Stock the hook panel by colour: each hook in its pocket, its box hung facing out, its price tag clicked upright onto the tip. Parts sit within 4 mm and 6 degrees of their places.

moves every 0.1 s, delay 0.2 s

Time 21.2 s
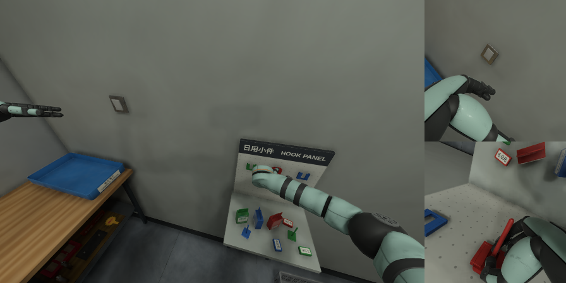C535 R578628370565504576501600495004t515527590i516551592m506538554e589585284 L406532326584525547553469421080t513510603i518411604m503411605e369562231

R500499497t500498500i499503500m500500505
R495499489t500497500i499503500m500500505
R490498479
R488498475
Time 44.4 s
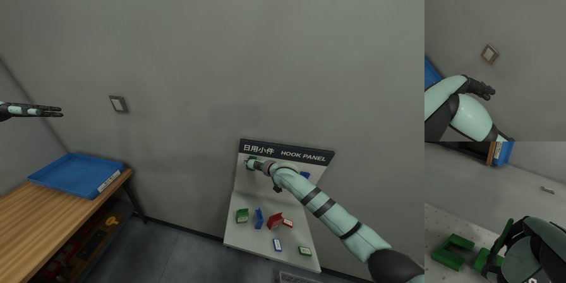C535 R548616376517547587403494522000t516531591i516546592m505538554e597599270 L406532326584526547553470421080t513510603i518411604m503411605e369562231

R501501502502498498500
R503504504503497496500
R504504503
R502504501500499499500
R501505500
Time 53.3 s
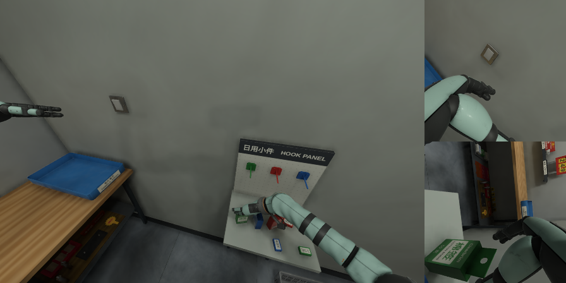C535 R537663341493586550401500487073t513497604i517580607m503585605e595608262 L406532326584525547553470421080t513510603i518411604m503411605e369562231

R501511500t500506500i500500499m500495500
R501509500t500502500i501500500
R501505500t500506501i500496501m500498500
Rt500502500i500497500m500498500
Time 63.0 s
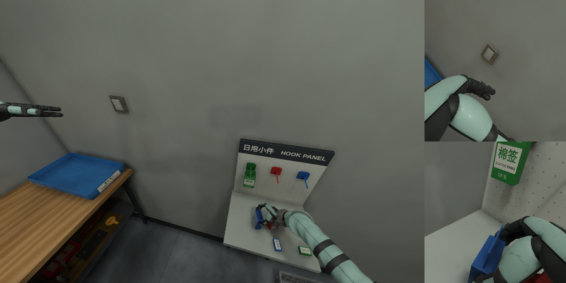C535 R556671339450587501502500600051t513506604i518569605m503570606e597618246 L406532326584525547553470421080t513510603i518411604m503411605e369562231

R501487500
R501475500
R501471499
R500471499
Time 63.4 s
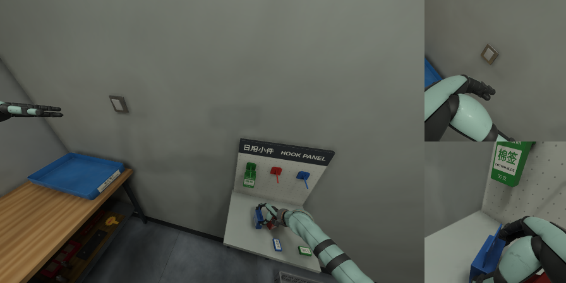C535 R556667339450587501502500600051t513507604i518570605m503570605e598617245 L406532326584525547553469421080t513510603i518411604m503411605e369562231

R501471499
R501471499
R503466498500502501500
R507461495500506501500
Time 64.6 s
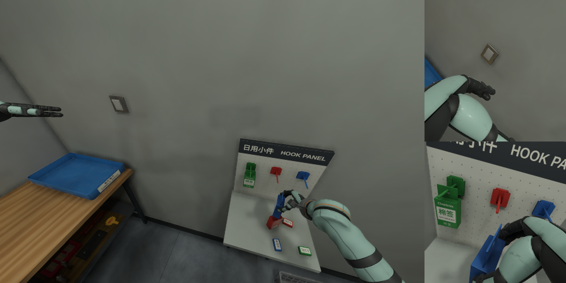C535 R572631332459586529558500582050t513507604i518570605m503570605e603618233 L406532326584525547553470421080t513510603i518411604m503411605e369562232

R527502497500532499500
R527504500500532499500
R526506504499532500500e470509516
R526506508499532500500e471505523
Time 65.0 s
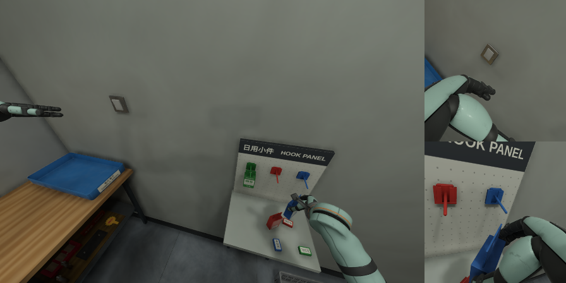C535 R585631330477586545589500545050t513507604i518570605m503570605e591625234 L406532326584525547553470421080t513510603i518411604m503411605e369562231

R525507514499532499500e471500531
R523507520499531499500e473494537
R517505523500525500500e479489538
R511504523500518500500e486487534
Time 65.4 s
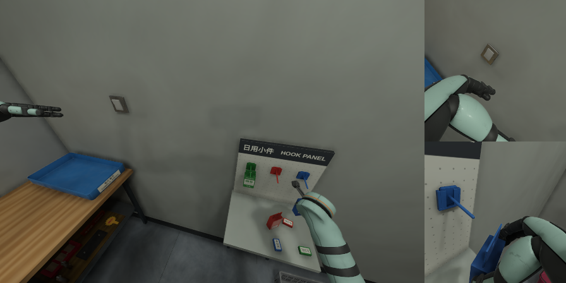C535 R597634335501586550600500498050t513507604i518570605m503570605e579625247 L406532326584525547553470421080t513510603i518411604m503411605e369562231

R506502514500510500500
hold
hold
hold
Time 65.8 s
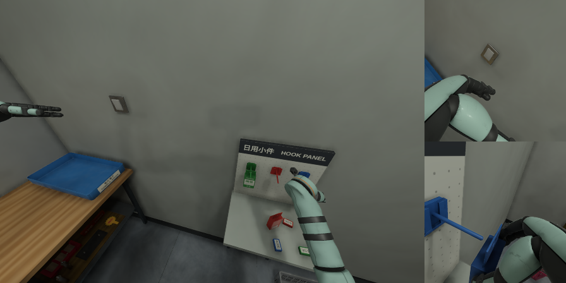C535 R602635342512586549597500475050t513507604i518570605m503570605e575621255 L406532326584526547553469421080t513510603i518411604m503411605e369562231

hold
hold
R500500501
R500500501
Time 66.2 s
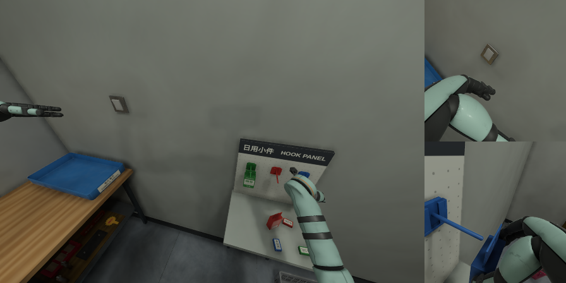C535 R602635342512586549597500475050t513507604i518570605m503570605e575621256 L406532326584525547553470421080t513510603i518411604m503411605e369562231

hold
hold
R502499504502500500500
R504499509504500500500
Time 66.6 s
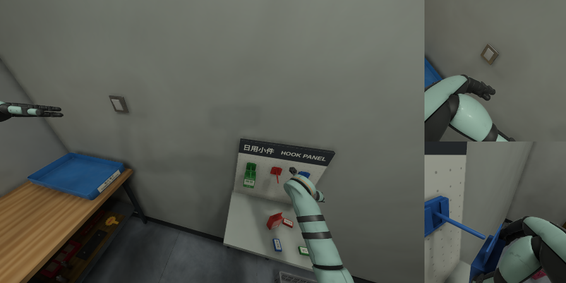C535 R602636343512586549597500475050t513507604i518570605m503570605e575621256 L406532326584525547553469421080t513510603i518411604m503411605e369562231

R506499514
R506500517
R505499518
R505498516
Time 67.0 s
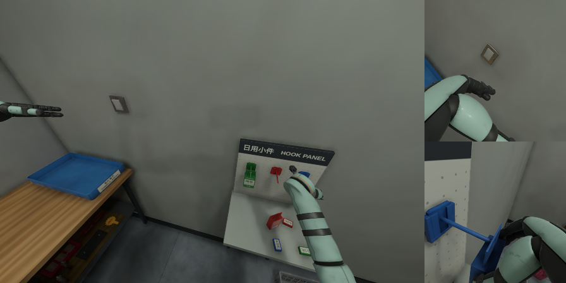C535 R603636348512585552597501475050t513507604i518570605m503570605e577618260 L406532326584525547553470421080t513510603i518411604m503411605e369562231

R504499511
R503501505
R502500501
hold
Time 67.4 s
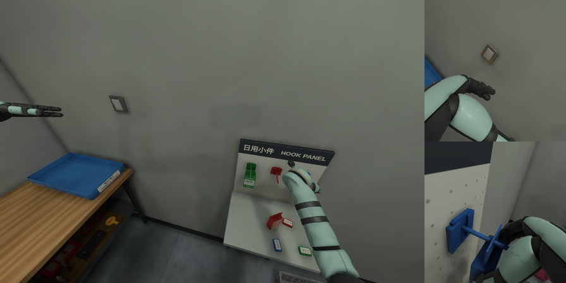C535 R605636354512585552597501475050t513507604i518570605m503570605e578615264 L406532326584525547553469421080t513510603i518411604m503411605e369562231

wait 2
Rt501503500m500499500
Rt500501500i500499500
Rt500499500i500501500m500501500
Rt500499500i500502500m500502500
Rt500498500i500503500m500503500
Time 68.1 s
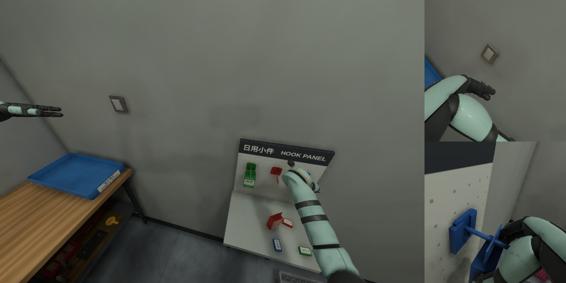C535 R605636355512585552597501475051t513506604i518570605m503570605e578614265 L406532326584525547553469421080t513510603i518411604m503411605e369562231

Rt500497500i500503500m500503500
Rt500498500i500503500m500503500
Rt500499500
R500499497t500498500i500503500m500503500
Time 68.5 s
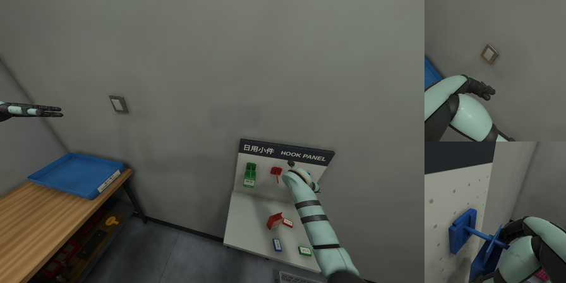C535 R605636355512585552597501475056t513504604i518573605m503573605e578614265 L406532326584525547553469421080t513510603i518411604m503411605e369562231

R498499489t500496500i500505500m500505500
R496499479t500499500i500501500m500501500e499512483
R495502472t500501500e498516477
R495507468499500500500e496517474
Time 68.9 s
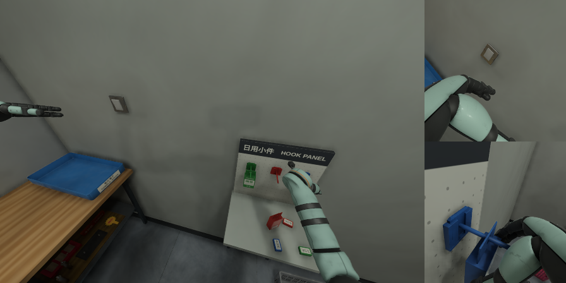C535 R604636350512585552597501475063t513501605i518577605m503577605e577617260 L406532326584525547553469421080t513510603i518411604m503411605e369562231

R495517464497499501500t500501500e496518469
R496525461496498501500e498518465
R498530461495498501500e500516463
R499533462494498501500e501512464
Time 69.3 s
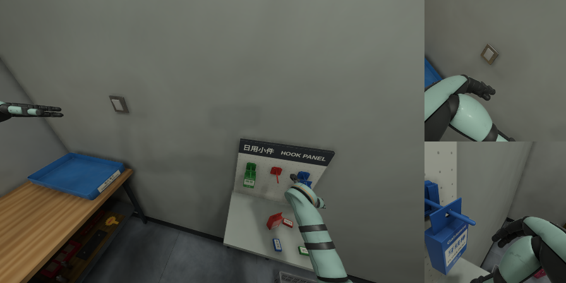C535 R601643335511586549597501477060t513503605i518576605m503576605e576625247 L406532326584525547553470421080t513510603i518411604m503411605e369562231

R499535463494498501500e501509466
R500536465494498501500e503507467
R500536468493498501500e504505471
R500535471493498501500e504502476
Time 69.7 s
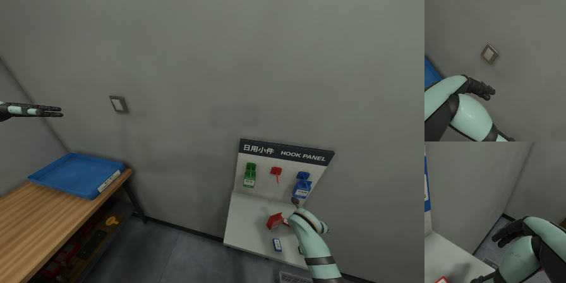C535 R600657320509590543598500480060t513503605i518576605m503576605e577629234 L406532326584525547553470421080t513510603i518411604m503411605e369562231

R500529479494498501500
R501522488496499501500
R501512494498499501500
hold
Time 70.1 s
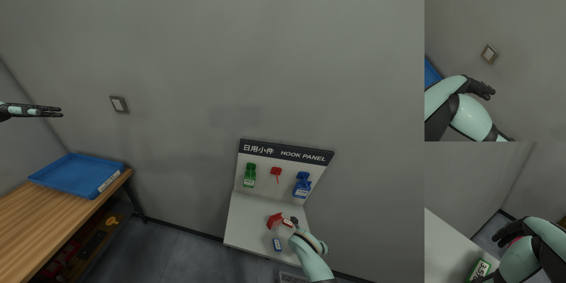C535 R600672309507594535598499483060t513503605i518576605m503576605e578631224 L406532326584525547553470421080t513510603i518411604m503411605e369562232

R501499500
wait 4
R501499501
hold
hold
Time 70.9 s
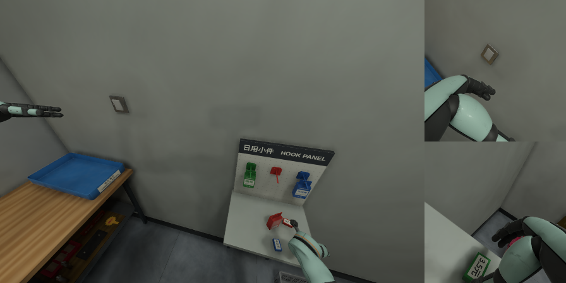C535 R600674308506594534599500483060t513503605i518576605m503576605e579631223 L406532326584525547553470421080t513510603i518411604m503411605e369562231

hold
R502508500
R502516501t500503500i500498500m500497500
R502516501t500505500i500495500m500495500
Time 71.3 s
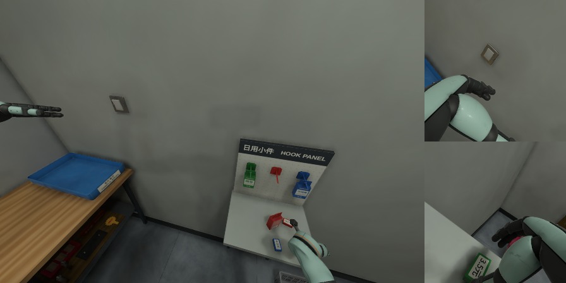C535 R600675309506594534599500483060t513503605i518576605m503576605e579631223 L406532326584525547553470421080t513510603i518411604m503411605e369562231

R501513501m500495500
R501511501i500498500m500499500e505499504
R501510501t500513500i500492500m500496500
R502506500t500503500i500498500m500499500
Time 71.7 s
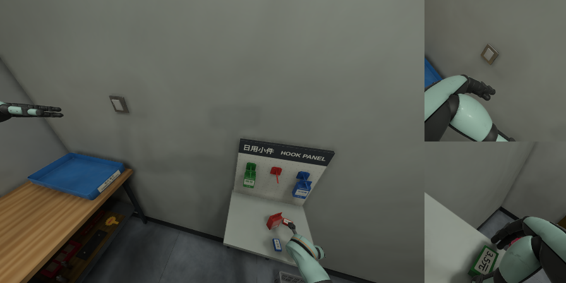C535 R600682309506594534599500483052t513507605i518571605m503571605e580630225 L406532326584525547553470421080t513510603i518411604m503411605e369562231

R501501500t500512499i500492499m500495499
Rt500495500i500503500m500501500
Rt500498500i500501500m500498500
Ri500501500m500496501
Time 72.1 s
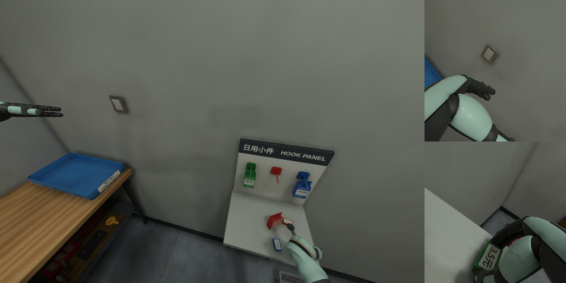C535 R600684310506594534599500483042t513513604i518567605m503569605e580630225 L406532326584525547553470421080t513510603i518411604m503411605e369562231

hold
Rm500495500
Rm500499500
Rt500512499i500493500m500497499
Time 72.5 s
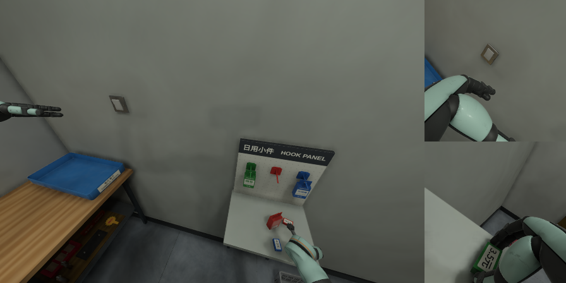C535 R600684310506594534599500483044t513510605i518568605m503565606e580630225 L406532326584525547553470421080t513510603i518411604m503411605e369562231

Rt501524495i499485498m500494498
Rt502531492i499481496m500490497
Rm501489497
Rt502529491i500480495m501486496
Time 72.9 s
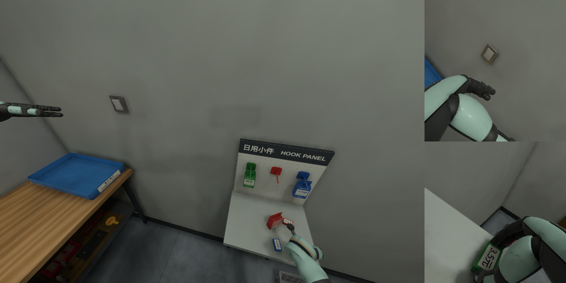C535 R600684310506594534599500483038t513514604i517565605m503565605e580630225 L406532326584525547553470421080t513510603i518411604m503411605e369562231

hold
Rm500487497
Rt502530491
R501498500
R501488500
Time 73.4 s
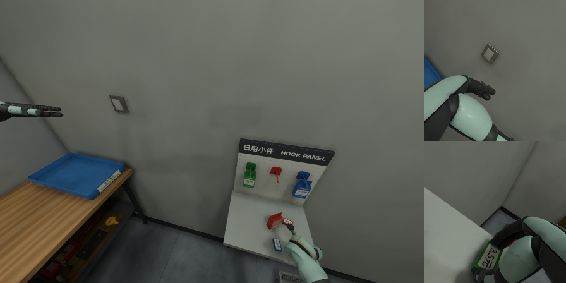C535 R600684310506594534599500483038t513514604i518565605m503565605e580630225 L406532326584525547553470421080t513510603i518411604m503411605e369562231

R499478500500499499500
R492472505499493494500
R485469511497487488500
R479470515496482482500e505497509
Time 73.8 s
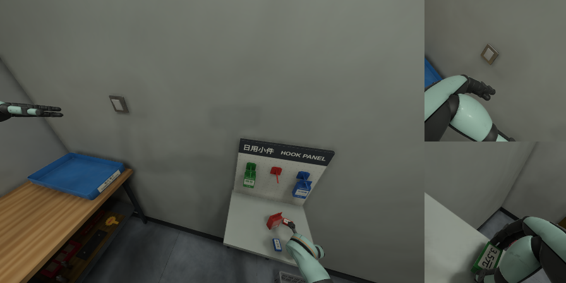C535 R600677310507594534599498485038t513514604i518565605m503565605e579630224 L406532326584525547553470421080t513510603i518411604m503411605e369562231

R475473517496479479500e509496511
R474476518495478478500e510495513
R474478518495477478500
R475479518495477478500
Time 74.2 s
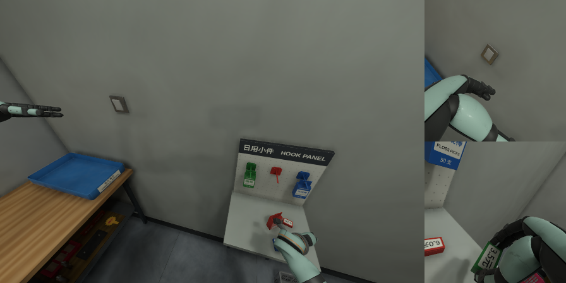C535 R592666316521592532596474510038t513514604i518565605m503565605e581629228 L406532326584525547553470421080t513510603i518411604m503411605e369562231

R475480517495477478500
R475481516496477478500
R476482516496477479500e518487521
R477482516495477479500e519484524
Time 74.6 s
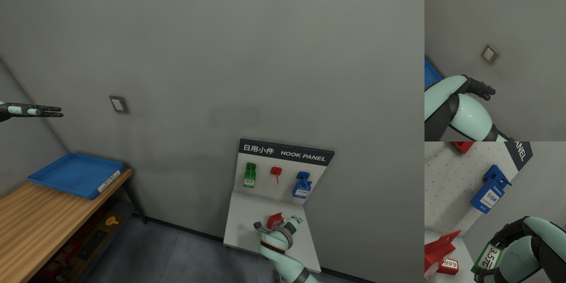C535 R579655325543582537567443547038t513514604i518565605m503565605e587626236 L406532326584525547553470421080t513510603i518411604m503411605e369562231

R477483516495477478500e518483524
R477483516495477478500e517480525
R478483516495477479500e517478526
R478483516495477479500e517474527
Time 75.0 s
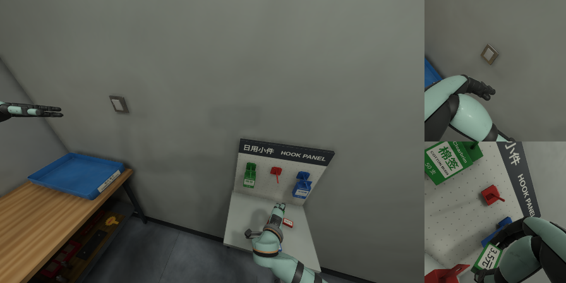C535 R568648332554568549524432569038t513514604i518565605m503565605e595618247 L406532326584525547553470421080t513510603i518411604m503411605e369562231

R479484516495477479500
R480484515495477479500
R481485515494477478500
R482485515494477478500e512461530
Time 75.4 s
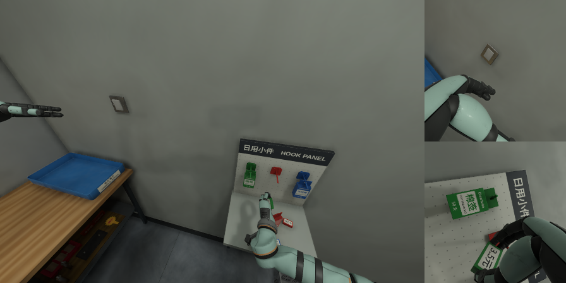C535 R559641339556555562482435574038t513514604i518565605m503565605e600609256 L406532326584525547553470421080t513510603i518411604m503411605e369562231

R483485515495476479500e510457530
R484486515495477479500e507455527
R485486514494477478500
R487487514494477478500
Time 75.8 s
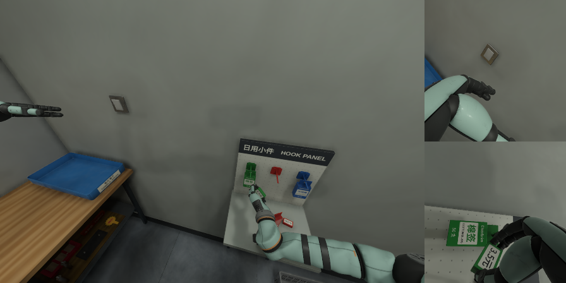C535 R550634346548542577437455564038t513514604i518565605m503565605e605593269 L406532326584525547553470421080t513510603i518411604m503411605e369562231

R490489513495478479500
R495491510495481482500
R498494507496485486500e496466512
R500497504497491492500
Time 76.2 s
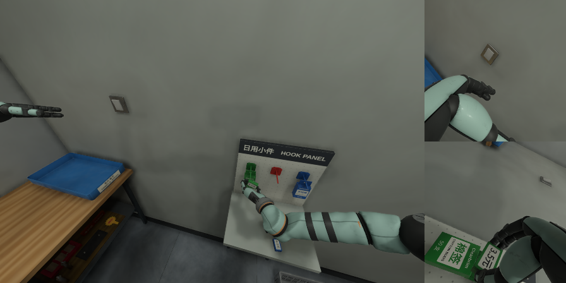C535 R544630353532534588409486539038t513514604i518565605m503565605e605574279 L406532326584525547553469421080t513510603i518411604m503411605e369562231

R501498501499497498500
hold
hold
hold
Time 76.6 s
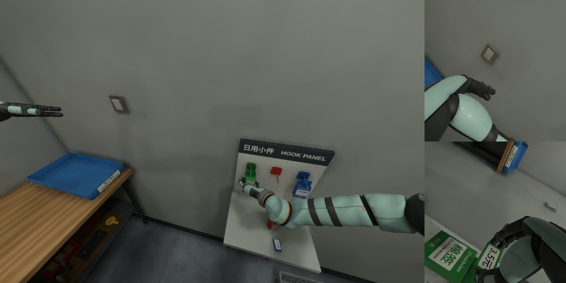C535 R543628355524534591403500525038t513514604i518565605m503565605e604564282 L406532326584525547553469421080t513510603i518411604m503411605e369562231

hold
R500498498
R499498498
hold
hold
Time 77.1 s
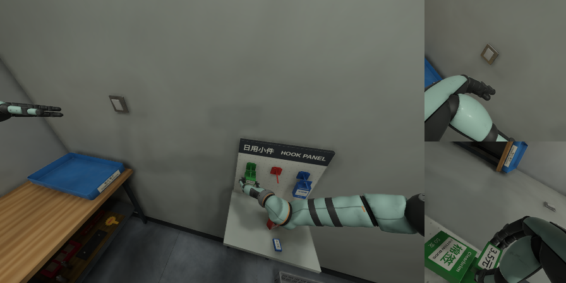C535 R543628355524534591403500525038t513514604i518565605m503565605e604564282 L406532326584525547553469421080t513510603i518411604m503411605e369562231

R501499498
hold
R501499501
R502498504501499498500
R502498505502499498500
R502499505
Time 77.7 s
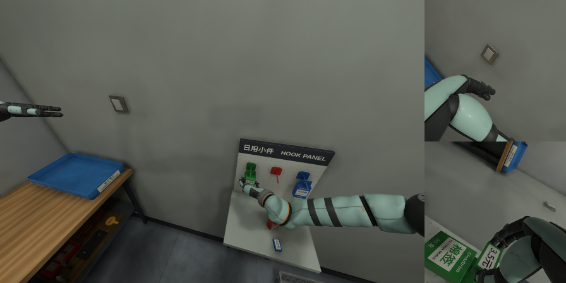C535 R543628356524533591403501525038t513514604i518565605m503565605e604564282 L406532326584525547553470421080t513510603i518411604m503411605e369562231

R502499504
R502498504
R502498504
R503498506
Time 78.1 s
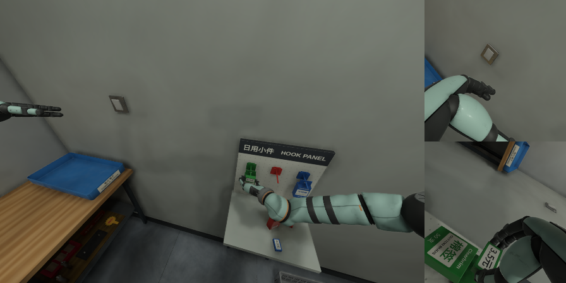C535 R543628358524532592403501524038t513514604i518565605m503565605e603565282 L406532326584525547553469421080t513510603i518411604m503411605e369562231

R503498507
R503498507
R504499508
R504499508
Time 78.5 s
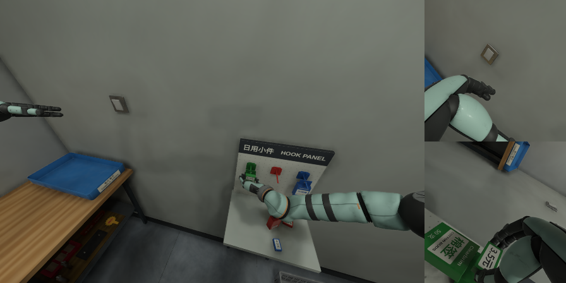C535 R544628361523532592403501524038t513514604i518564605m503565605e603565284 L406532326584525547553470421080t513510603i518411604m503411605e369562232

hold
hold
R502500502t502529492i499483496m500489497e498497502
R501500497t501521495i499488498m500492498
